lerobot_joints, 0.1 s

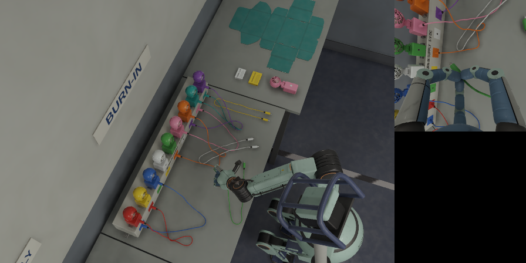R joints -28 -9 119 -64 51 -83, 471 48 138, 60 -40 -69, -60 35 -72, 1, tips 0 -7 130, 9 4 133, -9 4 132. Torso joints 53. Base. Camera 211 709 1868, 22 -42 -88, -92 -40 -4
{"j1.pos": -28.0, "j2.pos": -9.1, "j3.pos": 118.9, "j4.pos": -64.4, "j5.pos": 51.4, "j6.pos": -82.9, "grip.pos": 1, "thumb_x.pos": 0.0, "thumb_y.pos": -6.8, "thumb_z.pos": 129.9, "index_x.pos": 8.7, "index_y.pos": 3.7, "index_z.pos": 132.8, "middle_x.pos": -9.3, "middle_y.pos": 3.8, "middle_z.pos": 132.5, "t1.pos": 53.0, "forward.pos": 0.0, "left.pos": 0.0, "turn_left.pos": 0.0}

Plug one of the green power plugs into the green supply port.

{"j1.pos": -30.2, "j2.pos": -5.8, "j3.pos": 116.5, "j4.pos": -68.1, "j5.pos": 49.7, "j6.pos": -86.8, "grip.pos": 0, "thumb_x.pos": 0.0, "thumb_y.pos": -4.8, "thumb_z.pos": 128.7, "index_x.pos": -1.3, "index_y.pos": -0.4, "index_z.pos": 125.6, "middle_x.pos": 0.6, "middle_y.pos": -0.2, "middle_z.pos": 125.3, "t1.pos": 53.0, "forward.pos": -0.1, "left.pos": 0.0, "turn_left.pos": 0.0}
